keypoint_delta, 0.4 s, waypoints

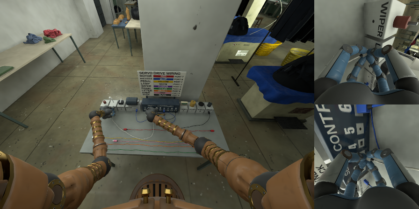R -48 919 666, -2 71 70, -74 46 -49, 10, tips 0 -13 174, 18 -5 176, -4 16 176, -11 0 173. L -480 919 680, 7 71 70, -71 -46 54, 12, tips 0 14 174, 17 5 176, -4 -18 176, -11 0 173. Base. Head 0 50. Camera 972, 0 77 64, 100 0 0

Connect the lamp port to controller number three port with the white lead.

R501499506492505496507495506t500500500i491505496m505491496r501500499 L500500507509505494492494507t500499499i492496496m504508496r502500499 B500500500
